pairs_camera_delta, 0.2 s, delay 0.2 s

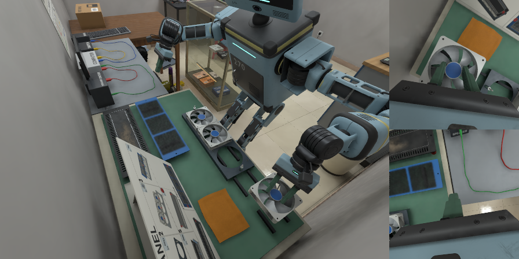R -198 -321 949, -41 75 52, -51 -66 55, 0. L 260 204 560, -34 82 46, -71 -55 45, 39. Base. Camera 1515, 5 -66 -75

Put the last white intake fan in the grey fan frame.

R: position x=+0 y=+0 z=+0 grip=+1 | L: position x=-49 y=-71 z=+54 rotation rx=-0.1 ry=+0.5 rz=+0.6 grip=-39
